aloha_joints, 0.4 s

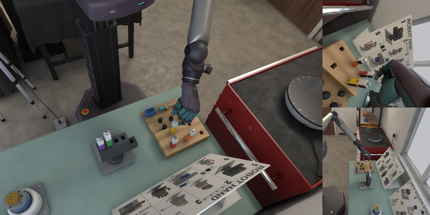R joints -57 79 -54 103 56 5 -16, 558 -2 138, -7 -55 -83, 99 -12 0, 17, tips 15 24 124, 16 70 125, 6 43 74, -10 40 66, -22 39 59. Torso joints 871. Base. Camera 816 -347 839, -39 38 -84, 57 81 11
[-1.003, 1.380, -0.935, 1.792, 0.974, 0.081, -0.274, 0.18, 0.015, 0.024, 0.124, 0.016, 0.070, 0.125, 0.006, 0.043, 0.074, -0.010, 0.040, 0.066, -0.022, 0.039, 0.059, 0.871, 0.000, 0.000, 0.000]

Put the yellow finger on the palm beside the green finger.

[-1.009, 1.476, -0.937, 1.740, 0.999, 0.107, -0.217, 0.18, 0.015, 0.024, 0.124, 0.015, 0.069, 0.125, 0.006, 0.043, 0.074, -0.010, 0.040, 0.066, -0.021, 0.039, 0.059, 0.871, 0.000, 0.000, 0.000]
